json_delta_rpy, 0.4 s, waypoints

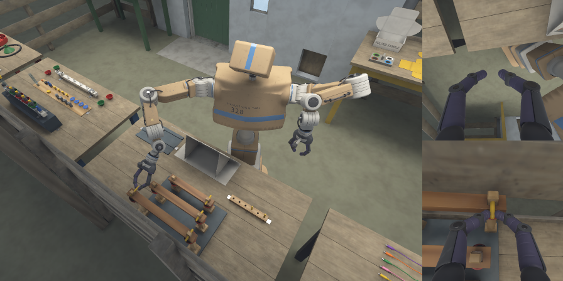R 569 -518 1115, 74 -35 -57, -42 -91 1, 5, tips 0 -11 145, 0 10 147. L 308 261 1204, 2 4 -100, -53 -85 -5, 20, tips 0 19 146, 0 -18 147. Base. Camera 1056 -22 2200, -60 -13 -79, -16 99 -4

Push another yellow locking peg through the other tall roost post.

{"right": {"position": {"x": 0.1, "y": 0.1, "z": 0.0}, "grip": 0.05, "thumb": {"thumb_x": 0.0, "thumb_y": -2.0, "thumb_z": -0.1}, "index": {"index_x": 0.0, "index_y": 1.2, "index_z": 0.1}}, "left": {"position": {"x": -0.2, "y": -0.1, "z": 0.0}, "grip": 0.17, "thumb": {"thumb_x": 0.0, "thumb_y": 0.2, "thumb_z": 0.1}, "index": {"index_x": 0.0, "index_y": -0.3, "index_z": 0.1}}}
